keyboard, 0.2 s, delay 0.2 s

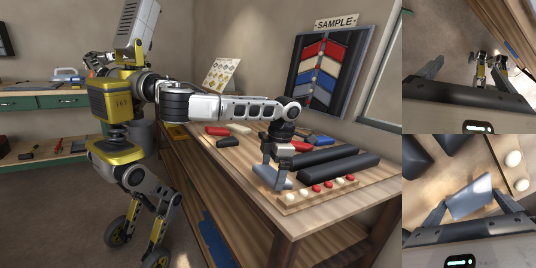R 232 334 489, 0 100 0, -1 0 -100, 110. L -380 206 1253, 0 100 0, 79 0 -61, 110. Base. Camera 364, 1 39 92, 100 -3 0

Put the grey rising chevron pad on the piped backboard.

R> x21
